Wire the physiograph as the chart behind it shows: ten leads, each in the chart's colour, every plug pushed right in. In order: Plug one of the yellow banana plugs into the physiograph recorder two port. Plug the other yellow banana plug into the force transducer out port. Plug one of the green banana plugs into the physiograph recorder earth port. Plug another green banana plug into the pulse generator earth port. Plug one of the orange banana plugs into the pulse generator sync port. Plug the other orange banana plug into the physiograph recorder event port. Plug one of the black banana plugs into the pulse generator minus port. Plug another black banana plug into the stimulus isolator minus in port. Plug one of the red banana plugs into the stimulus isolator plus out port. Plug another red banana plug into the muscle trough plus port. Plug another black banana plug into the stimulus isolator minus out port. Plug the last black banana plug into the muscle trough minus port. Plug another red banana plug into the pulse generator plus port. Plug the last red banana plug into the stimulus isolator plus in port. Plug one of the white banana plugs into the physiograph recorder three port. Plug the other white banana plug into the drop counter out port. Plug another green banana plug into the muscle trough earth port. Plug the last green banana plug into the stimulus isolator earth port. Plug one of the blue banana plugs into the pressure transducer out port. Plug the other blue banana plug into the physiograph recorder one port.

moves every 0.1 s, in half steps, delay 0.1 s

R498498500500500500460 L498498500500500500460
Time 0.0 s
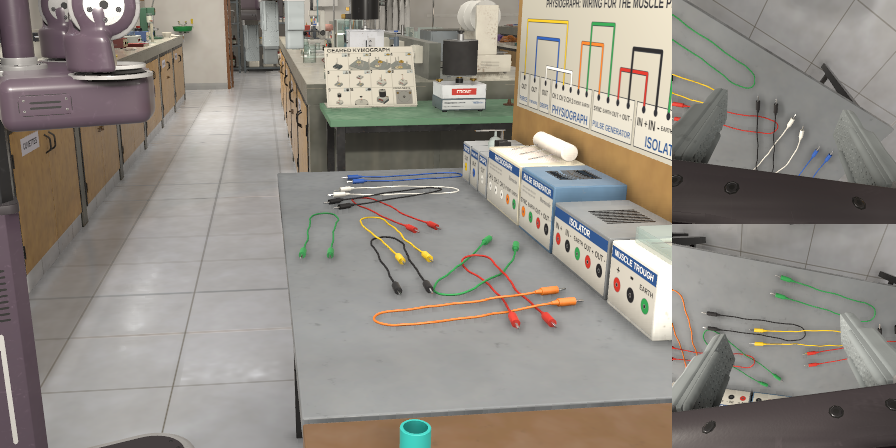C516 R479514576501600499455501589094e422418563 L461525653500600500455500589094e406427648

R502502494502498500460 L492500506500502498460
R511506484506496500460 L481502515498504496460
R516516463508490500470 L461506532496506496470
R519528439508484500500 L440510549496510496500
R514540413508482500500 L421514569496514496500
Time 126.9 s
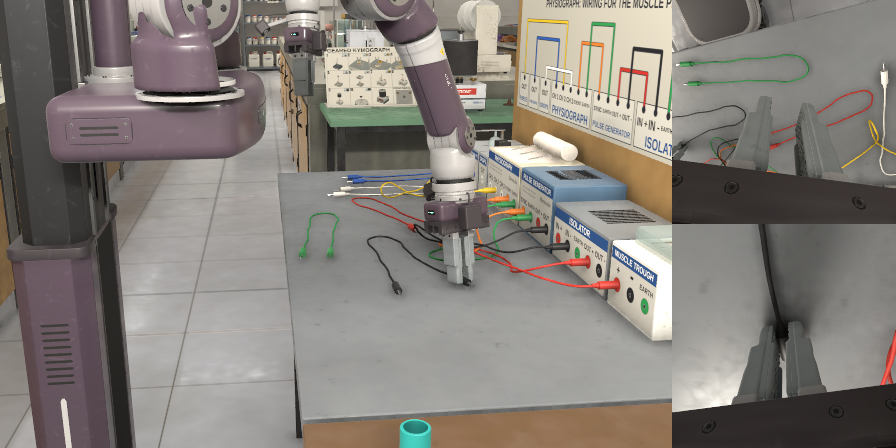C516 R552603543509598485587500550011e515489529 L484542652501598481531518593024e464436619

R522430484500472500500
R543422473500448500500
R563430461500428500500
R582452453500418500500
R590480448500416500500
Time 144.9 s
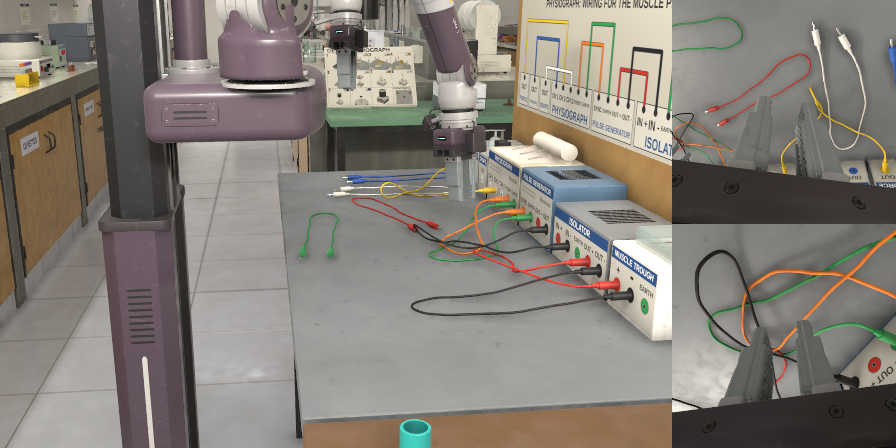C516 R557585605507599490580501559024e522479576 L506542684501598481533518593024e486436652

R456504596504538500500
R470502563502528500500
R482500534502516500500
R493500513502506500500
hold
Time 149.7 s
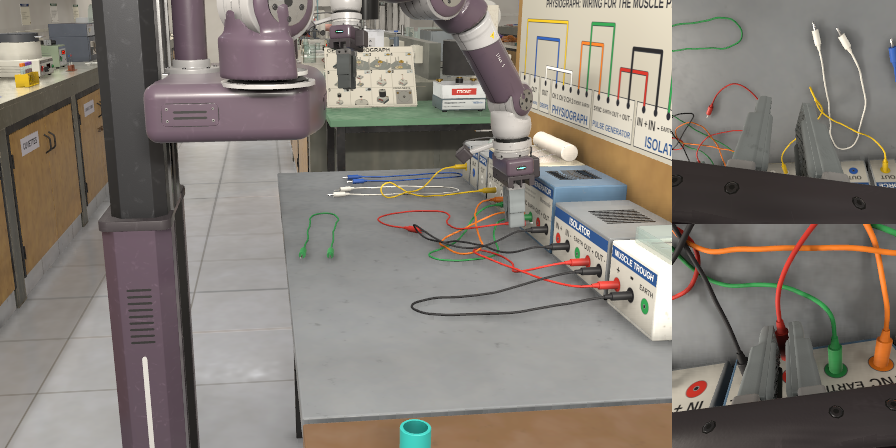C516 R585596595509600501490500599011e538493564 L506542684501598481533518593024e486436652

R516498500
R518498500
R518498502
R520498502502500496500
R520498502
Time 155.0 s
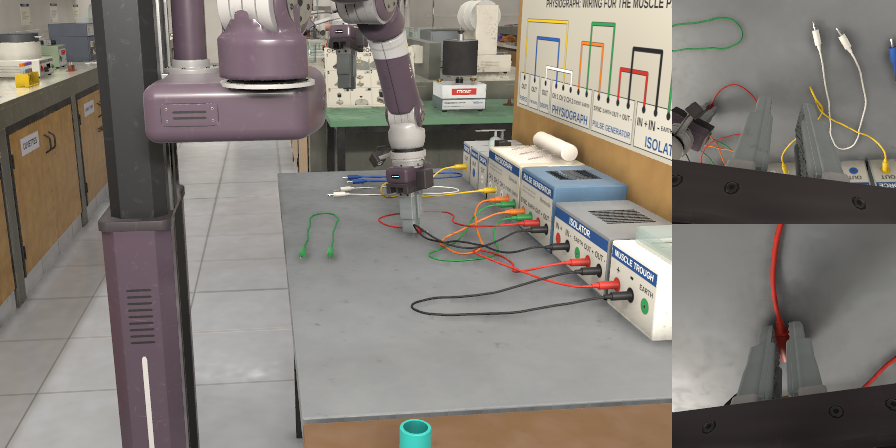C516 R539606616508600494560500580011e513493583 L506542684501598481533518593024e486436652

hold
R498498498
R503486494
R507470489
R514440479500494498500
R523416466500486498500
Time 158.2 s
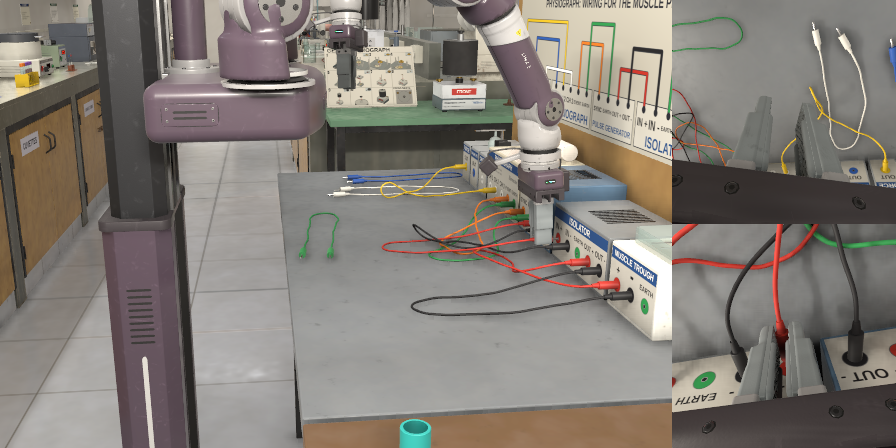C516 R591597570508600501489500599011e545488550 L506542684501598481533518593024e486436652

R522498502500500496500
R522500502
R522500502
R516498502
R516498502
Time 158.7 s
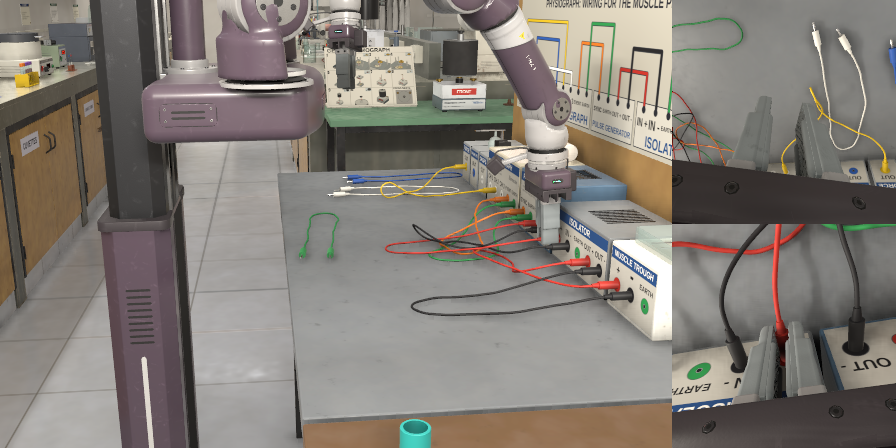C516 R593597570508600500490501599011e546489550 L506542684501598481533518593024e486436652

hold
R508498501
R502498500
R500498500
hold
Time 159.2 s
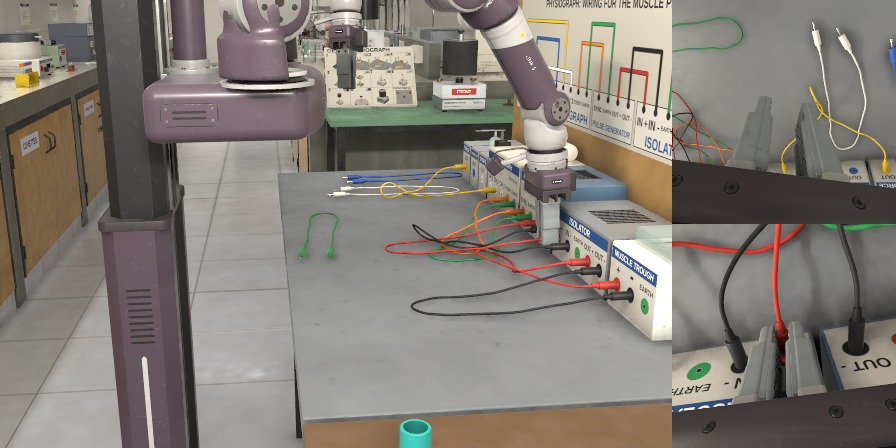C516 R593597570509600501490500599011e546488550 L506542684501598481533518593024e486436652

hold
hold
R498498498
hold
hold
hold
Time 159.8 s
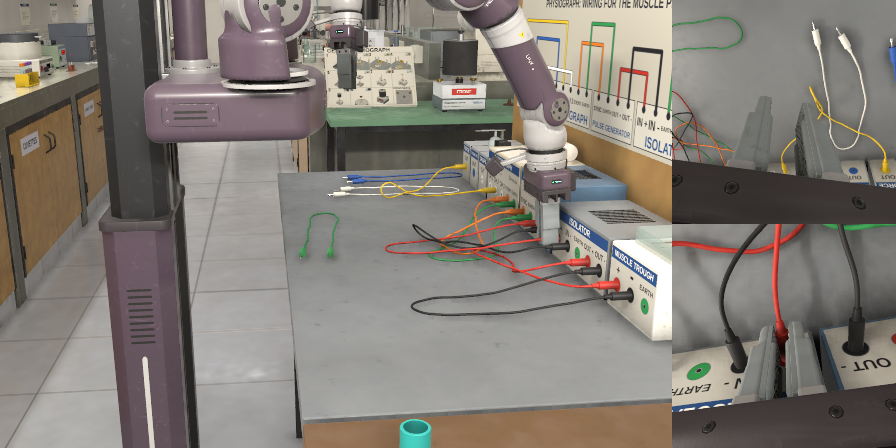C516 R593597570510600501489500599011e545488550 L506542684501598481533518593024e486436652

R498498498500500500513
R498498500
hold
hold
R498494498502500500500 L498500498500494500500
R494480497504500502500 L498504498502482498500
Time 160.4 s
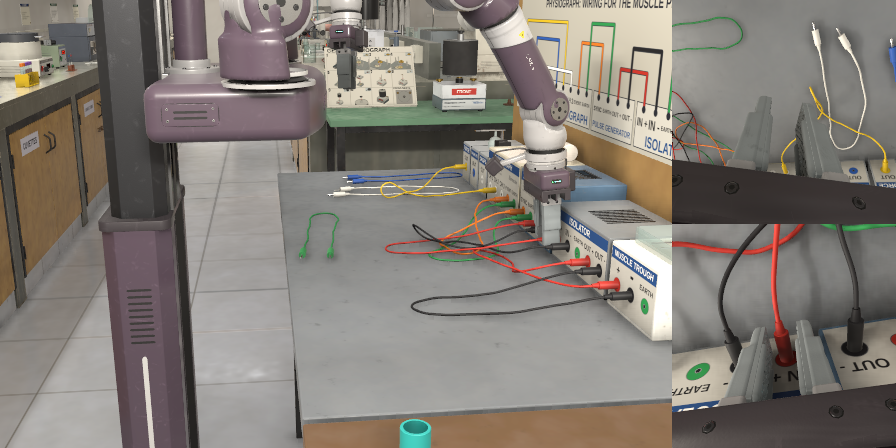C516 R593597570510600501489500599024e545488550 L506542684501598481532518593024e486436652

R487462489504500502500 L496510500504464498500
R475442469504500500500 L496518500506436499500
R460434440504498500500 L496526502506416499500
R447440408504498502500 L496532502504408498500
R441452388504496502500 L496534502504408498500
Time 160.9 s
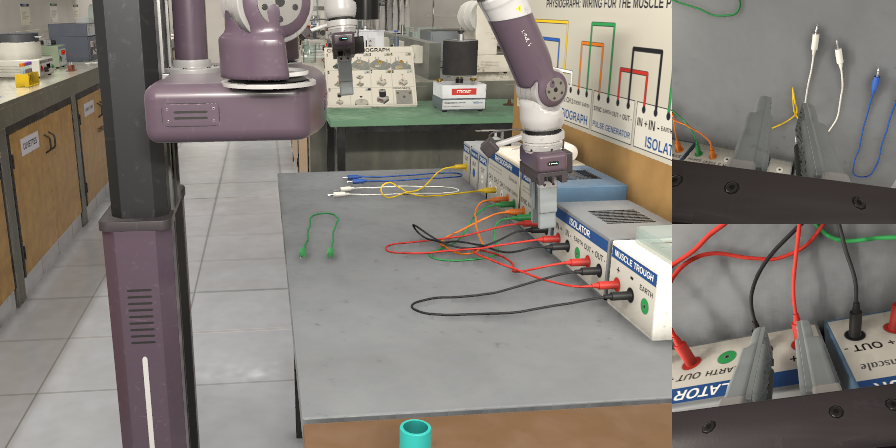C516 R587585562509599505489496599024e542470542 L506547685510599487481514597024e484437653

R440460379504490502500 L496538502506408501500
R438462373504488504500 L496538504506408503500
R438464375503488508500 L496538504502410504500
R438464377503486508500 L496538502497410508500
R438462379503486506500 L494538501495410512500
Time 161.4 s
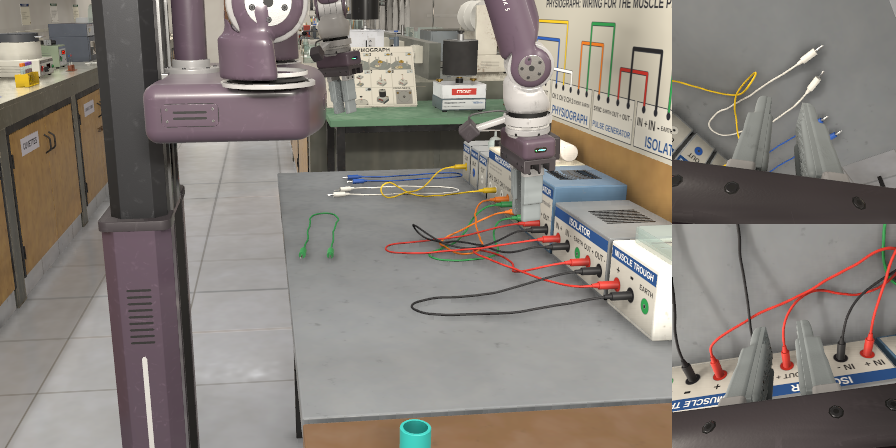C516 R571574530505599510480492598024e535455520 L505558686512599500414510550024e486441656

R438460379504486502500 L494538503495408514500
R436458377502488500500 L496538504497406514500
R436456377502488498500 L496538504501406514500
R436454379502486500500 L494538503503408514500
R436452379502486502500 L494538503505406513500
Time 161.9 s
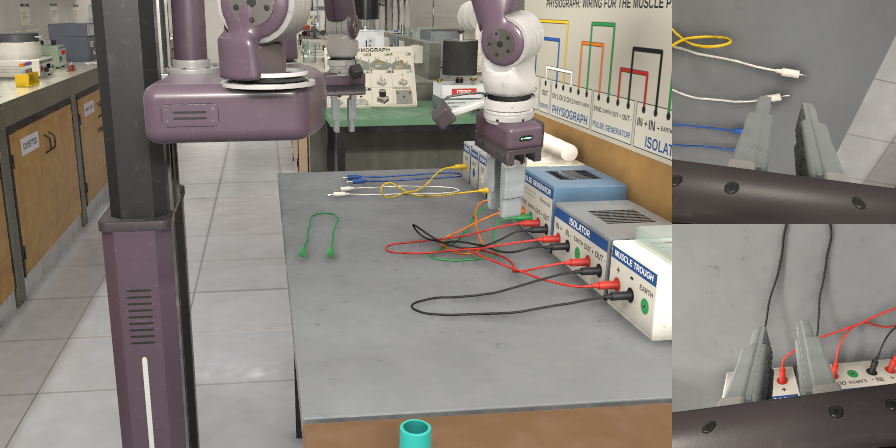C516 R555563499505599514468488594024e520444500 L504569687498600501405499469024e493449663

R438452381502486504500 L494538501507408511500
R438450381502486504500 L496538504507408509500
R438448381502486504500 L496538504507406507500
R439448383502486504500 L496538504508406503500
R442452392502486504500 L496534504508406501500
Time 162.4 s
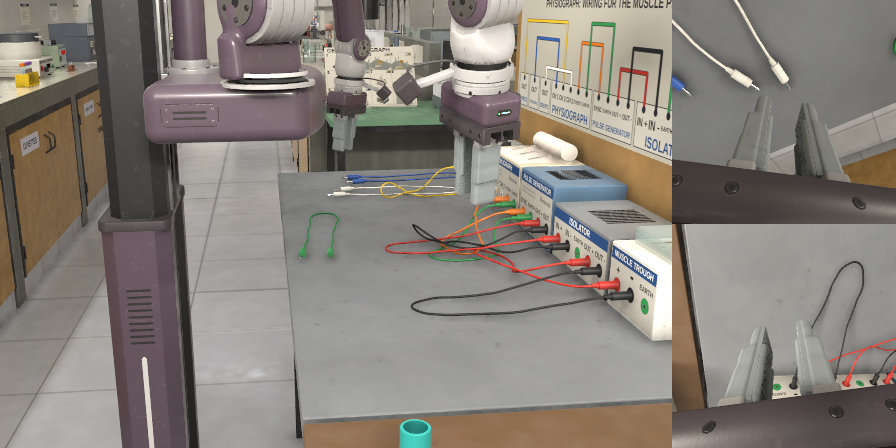C516 R539550468501598518457484589024e507439486 L503580689488599499461495408024e497459666

R451458407502488504500 L496528502508416499500
R464470434500492504500 L496520502506440499500
R480484462498494504500 L498512500504464498500
R490494483 L500504500502484498500
hold
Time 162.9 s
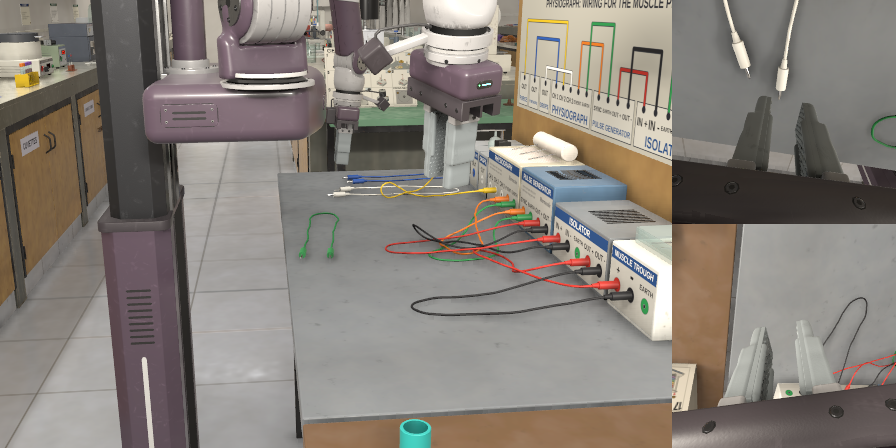C516 R529542451497598519450483585024e502438481 L502586689490599498517500401024e497464668

hold
L498498500
hold
hold
L498500502
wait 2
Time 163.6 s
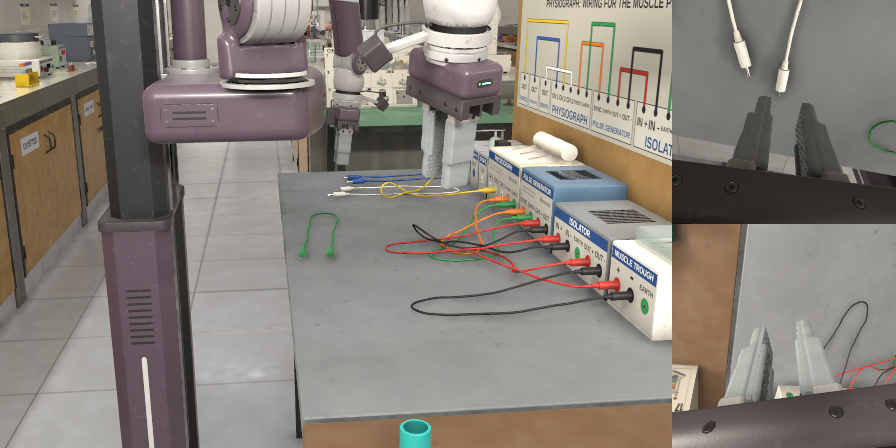C516 R529542451497598518450483585024e502438481 L502586689490599498517500401024e496464668

L500498500
hold
L500506500
L498524500
L498544500500498500500
L498560502
L498566502
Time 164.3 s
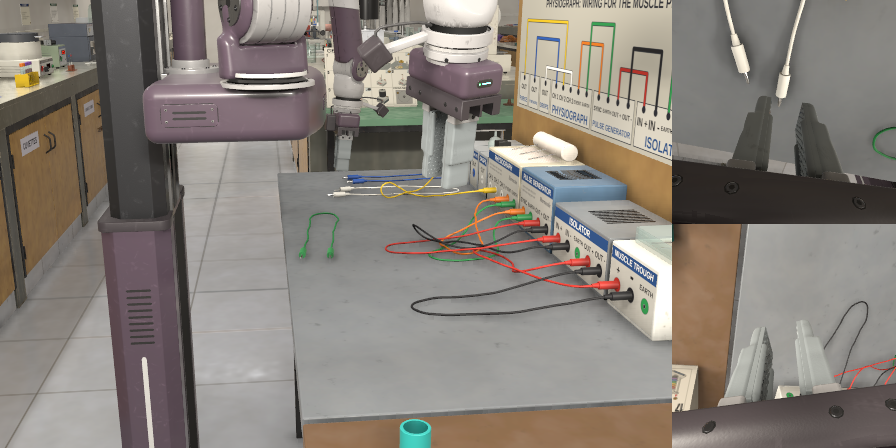C516 R529542451497598518450483585024e502438481 L502592690490599498518500402024e498472671

L498560500
L500548500
L500530500
L500516500
hold
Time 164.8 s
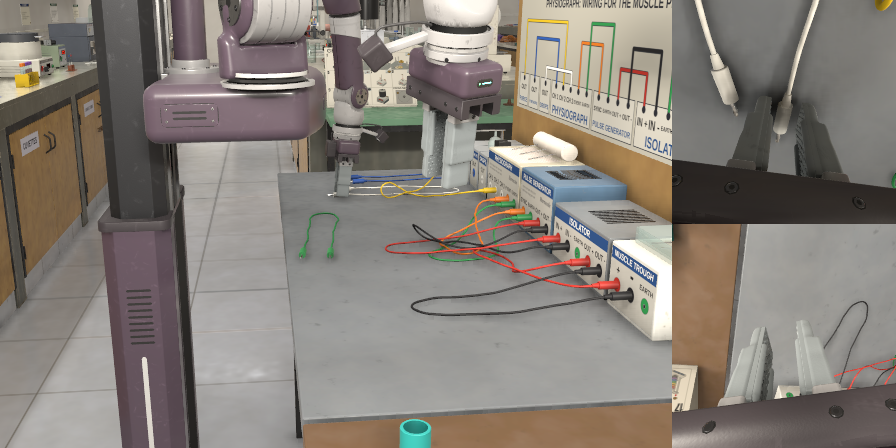C516 R529542451497598518450483585024e502438481 L502605690490599498518500402024e499482673

L498502500500500500476
hold
hold
hold
L500496500
L500484500496500502500
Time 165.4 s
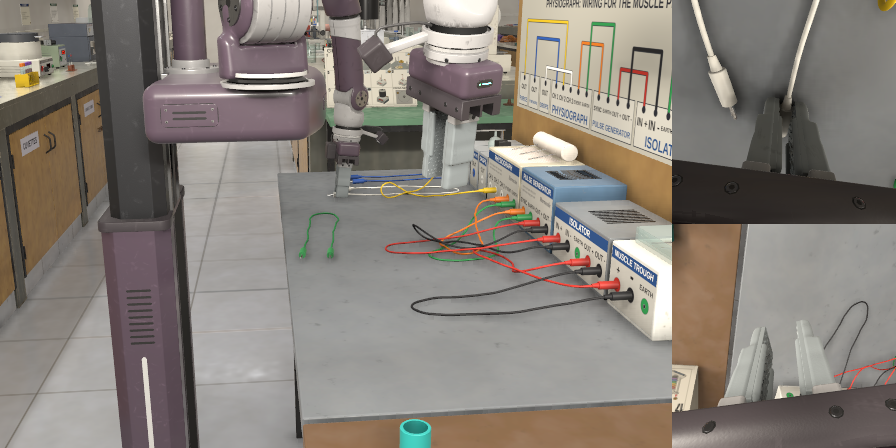C516 R529542450497598518450483585024e502438481 L502605690489599498518500402011e499482673

L498462500494500503500
L498430500
L498402500502506500500
L498380500504516498500
L498370500502536498500
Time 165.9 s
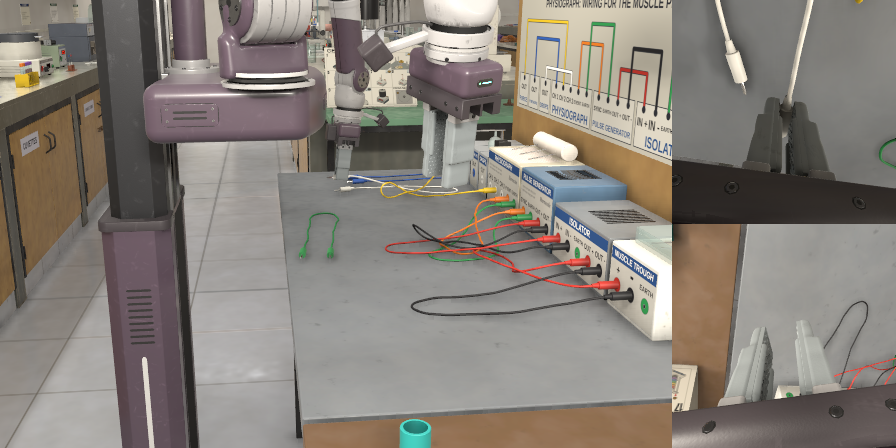C516 R529542451497598518450483585024e502438481 L502589690489599498514499401011e496464668

L500366500500562500500
L500366500500580502500
R500498500 L498366500498588502500
L509372493498590502500
L532390477498590502500
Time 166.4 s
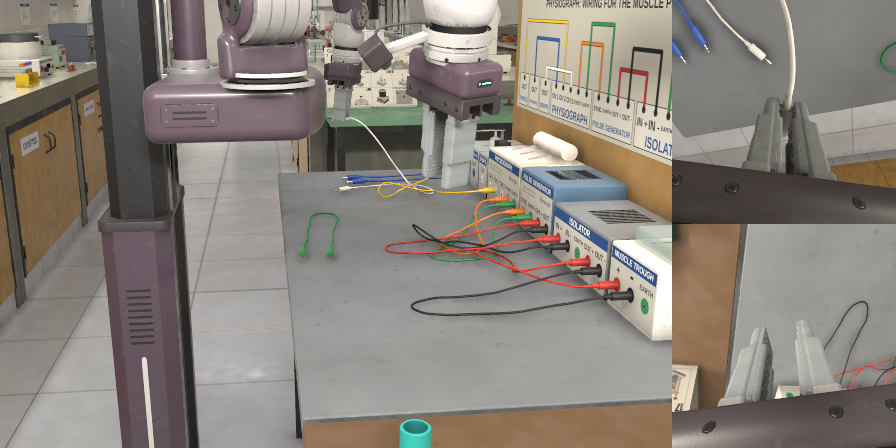C516 R529542451497598518450483585024e502438481 L502554690491599506453501412011e489437651

L560426462498592502500
L586482446498592502500
L601528438498590502500
L601556436498590500500
L601566436498592498500
